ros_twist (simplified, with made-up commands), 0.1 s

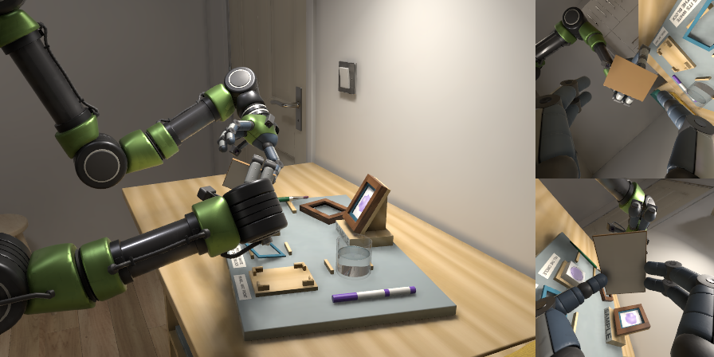R 516 63 1022, 26 95 14, 34 -23 91, 45, tips 0 -30 129, 12 32 131, -12 32 131. L 518 115 1049, -31 -91 -28, 74 -5 -67, 93, tips 0 55 145, 12 -54 147, -12 -55 147. Base. Camera 384 -812 1310, 17 94 -30, 98 -18 -2

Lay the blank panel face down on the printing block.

right_twist: {linear: {x: -0.037, y: -0.050, z: 0.030}, angular: {x: 0.37, y: 0.61, z: -0.10}}
right_gripper: {position: 0.030}
right_thumb: {thumb_x: 0.000, thumb_y: 0.000, thumb_z: 0.000}
right_index: {index_x: 0.000, index_y: 0.000, index_z: 0.000}
right_middle: {middle_x: 0.000, middle_y: 0.000, middle_z: 0.000}
left_twist: {linear: {x: -0.037, y: -0.088, z: -0.011}, angular: {x: -0.16, y: -0.06, z: -0.07}}
left_gripper: {position: 0.092}
left_thumb: {thumb_x: 0.000, thumb_y: 0.000, thumb_z: 0.000}
left_index: {index_x: 0.000, index_y: 0.000, index_z: 0.000}
left_middle: {middle_x: 0.000, middle_y: 0.000, middle_z: 0.000}
cmd_vel: {linear: {x: 0.000, y: 0.000}, angular: {z: 0.00}}
